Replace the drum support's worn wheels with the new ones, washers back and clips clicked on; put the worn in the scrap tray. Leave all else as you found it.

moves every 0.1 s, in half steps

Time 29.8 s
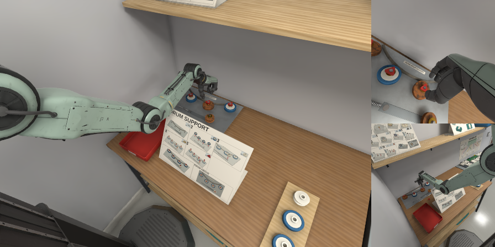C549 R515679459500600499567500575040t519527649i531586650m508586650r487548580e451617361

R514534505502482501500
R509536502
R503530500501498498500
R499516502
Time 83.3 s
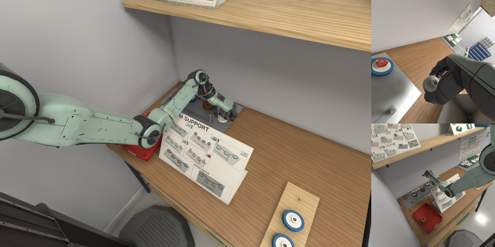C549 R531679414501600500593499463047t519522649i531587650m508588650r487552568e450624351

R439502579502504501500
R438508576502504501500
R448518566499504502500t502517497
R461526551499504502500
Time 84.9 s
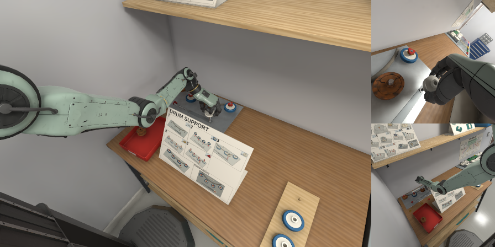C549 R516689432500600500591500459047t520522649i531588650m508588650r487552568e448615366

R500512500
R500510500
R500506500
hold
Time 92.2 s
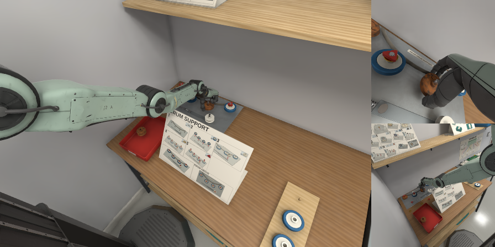C549 R516702460500600500567500574073t520509649i531601650m508602650r487548580e458606370

Rt500504500i500495500m500495500
Rt500504500i500495500m500495500
Rt500499500i500495500m500499500
Rt500505500i499498500m500498499r500500499
Rt500511500i499496500m500495499r500500497
Rt500517499i499494500m500493499r500500496
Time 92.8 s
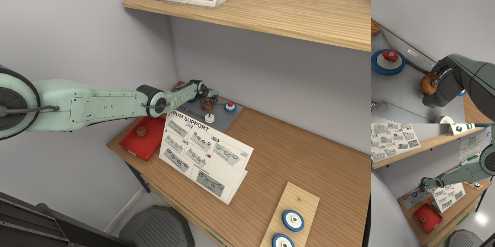C549 R516702460500600500567500574068t520511649i531598650m508599650r487548578e458606370

R500498500i499493499r500500496
R500484500t501516499i499491499m500491499r500500497
R500468500r500500497
R498458499r500500497
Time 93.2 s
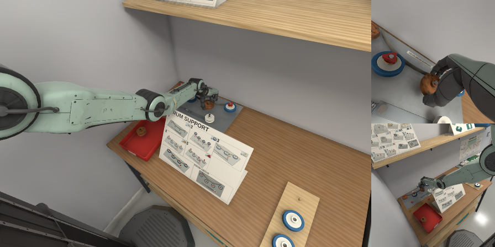C549 R516699460500600500567500574066t520512649i531597650m508598650r487548574e456610367

R500450500r500501497
R500450500r500501497
R497452497
R485454492r500501497
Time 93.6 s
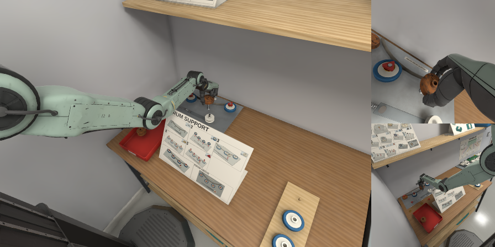C549 R516688460500600500567500574066t520512649i531597650m508598650r487549570e453615363

R469458484499504502500
R446470471499506502500
R427484462500506500500r500502499
R416494456500508500500
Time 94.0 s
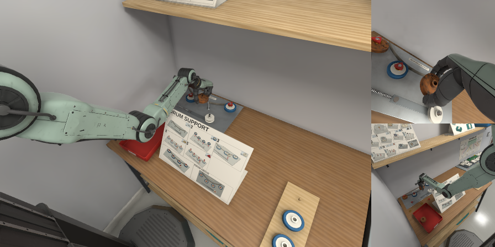C549 R505681454500600501570499572066t520512649i531597650m508598650r487551568e444624354

R410498454499508502500
R409502449499508502500
R407504448497508500500
R406504450497510500500
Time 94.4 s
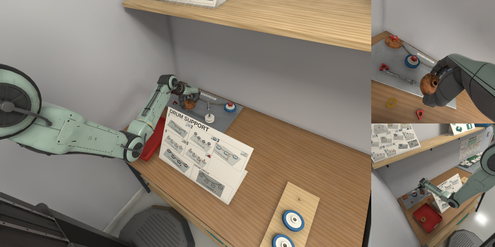C549 R485681443501600501574499567066t520512649i531597650m508598650r487552567e431634340

R406504450499510502500
R407506448499508502500
R409506447499508502500
R409506447499508502500
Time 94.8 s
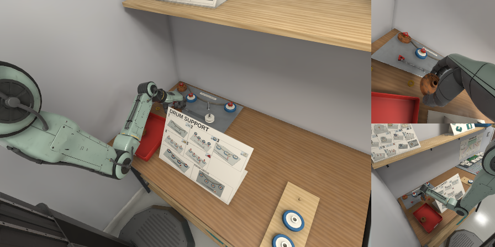C549 R467681433501600501578499562066t520512649i531597650m508598650r487552567e422639327

R410506445499508502500
R410506442497510503500
R410508442497510503500
R413508442497508500500
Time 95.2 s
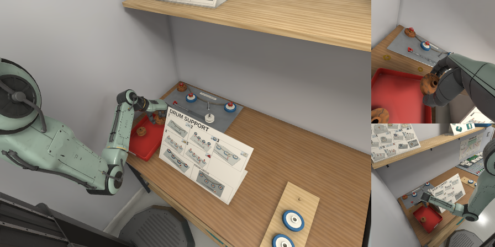C549 R445682419500600501583499556066t520512649i531597650m508598650r487552567e416641313

R411508441497508500500
R412510439499508502500
R414514438499508502500
R423522446497508503500
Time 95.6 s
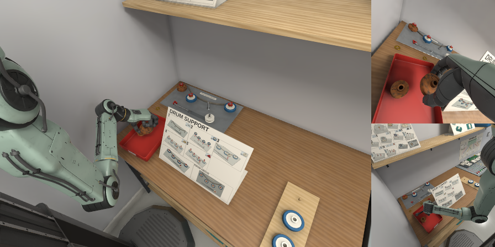C549 R428684407501600501586499551066t520512649i531597650m508598650r487552567e416641302

R435530453497506503500
R454536468499504502500
R478536486
R493526496
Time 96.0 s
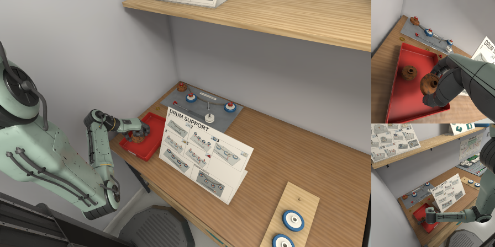C549 R416690398501600501588499547066t520512649i531597650m508598650r487552567e418641298

hold
hold
hold
R500514500
